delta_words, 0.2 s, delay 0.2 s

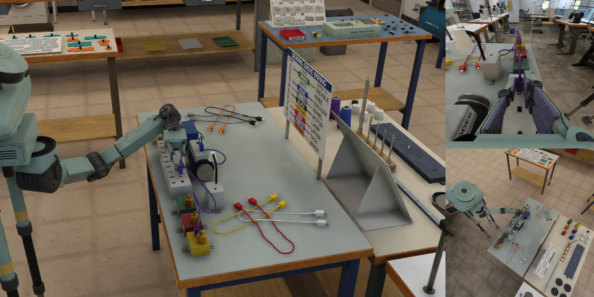R -146 961 1613, 21 36 -91, -97 -2 -23, 14. Base. Camera 1060, 1 49 87, 100 -1 0

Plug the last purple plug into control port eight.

R down 10 tipaway 0 close 6 B500500500
